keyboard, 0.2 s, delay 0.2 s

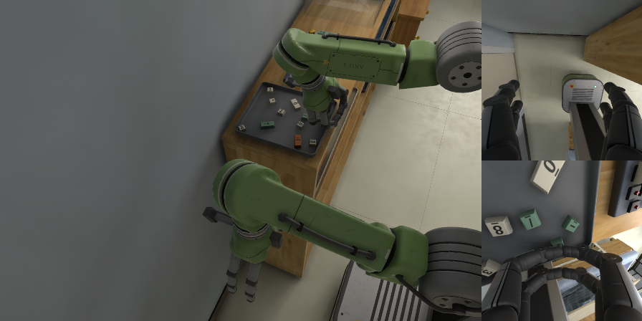R 170 730 626, 41 91 8, 52 -31 79, 0, tips 18 -5 129, 18 6 130, -18 6 130, -18 -6 130. L -32 686 248, 0 100 0, 43 0 90, 126, tips 18 74 147, 18 -74 147, -18 -74 147, -18 74 147. Base. Camera 749, -8 82 56, 100 9 0

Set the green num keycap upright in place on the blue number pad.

R> a2 r2 thumb 0 3 -2 index 0 -5 -4 middle 0 -4 -4 ring 0 6 -4
